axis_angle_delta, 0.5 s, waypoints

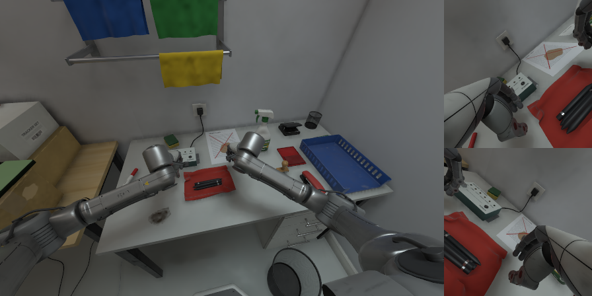R 638 -174 825, 0 0 -100, 99 14 0, 30, tips 15 28 134, 25 73 135, 7 74 136, -12 74 132. L 638 84 826, 1 -1 -100, -99 13 -1, 30, tips 15 -27 134, 25 -73 136, 7 -75 135, -11 -74 131. Base. Head -11 43. Camera 137 -17 1412, 71 -15 -68, -20 -98 0

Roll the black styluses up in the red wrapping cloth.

right position: -0.9 0.0 0.2; rotation: -0.05 0.89 -0.46 0.5; gripper: 2.9; thumb: 0.0 0.2 0.0; middle: 0.0 -0.1 0.0; ring: 0.0 -0.1 0.0
left position: -0.9 0.1 0.3; rotation: 0.32 0.95 -0.06 0.5; gripper: 2.9; thumb: 0.1 -0.2 0.0; index: 0.0 0.2 0.0; middle: 0.0 0.2 0.0; ring: 0.0 0.2 0.0
base: 0.0 0.0 0.0
